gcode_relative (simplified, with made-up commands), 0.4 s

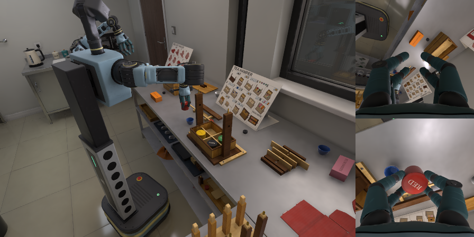R 438 -194 124, 7 10 -99, 57 81 12, 35, tips 19 -25 130, 19 26 130, -19 26 131, -19 -26 130. L 412 298 400, 23 -19 -96, 93 32 16, 22, tips 19 19 131, 19 -19 131, -19 -19 131, -19 19 131. Base. Camera -385 -992 753, 57 61 -54, 69 -72 -9

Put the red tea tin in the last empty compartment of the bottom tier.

T1 G91 G1 X38.0 Y-108.1 Z0.9 A0.0 B0.1 C5.7 S20.0
T2 G91 G1 X0.0 Y-0.9 Z0.2 A0.0 B0.0 C0.0 S22.0
